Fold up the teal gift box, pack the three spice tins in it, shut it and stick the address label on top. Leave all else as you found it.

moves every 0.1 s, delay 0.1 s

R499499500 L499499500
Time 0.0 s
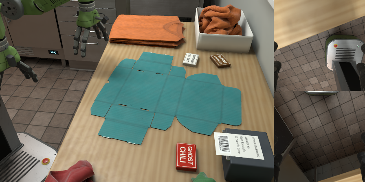C538 R402632417500600500550500587126t518426647i518574647m482574647r482426647e330597420 L454631490500600500450500413126t518574647i518426647m482426647r482574647e382595503

R499497500 L499497500
R499491500e500492500 L499491500e500492500
R499483500e500484500 L499483500e500484500
R499475500e500477500 L499475500e501478500
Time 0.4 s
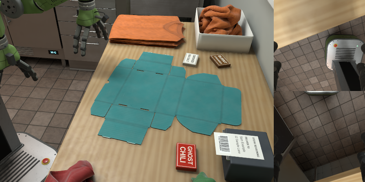C538 R402629418500600500550500587126t518426647i518574647m482574647r482426647e330595420 L454629490500600500450500413126t518574647i518426647m482426647r482574647e382593503

R498472500e500474500 L498472500e501476500
R498474500e500475500 L498473500e501476500
R499477500e500477500 L499476500e500477500
R499477500e501477500 L499477500e501477500
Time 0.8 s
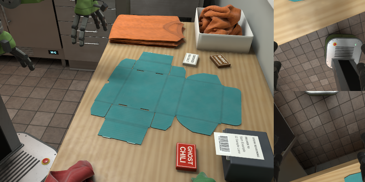C538 R402619418500600500550500587126t518426647i518574647m482574647r482426647e330585420 L454619490500600500450500413126t518574647i518426647m482426647r482574647e382584503

R499476500e500477500 L499476500e500477500
R499478500e500479500 L499478500e500477500
R499484500e500484500 L499483500e499481500
R499492500e500491500 Le499490500
